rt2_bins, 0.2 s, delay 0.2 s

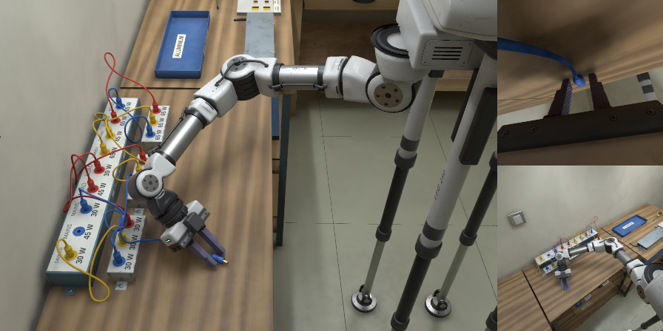R 627 251 836, -67 31 -68, -42 -91 1, 29. Base. Camera 516 976 1804, 3 -73 -69, -100 -4 -1

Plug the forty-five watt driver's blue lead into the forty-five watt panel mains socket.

0 128 128 128 127 128 128 255 128 128 128
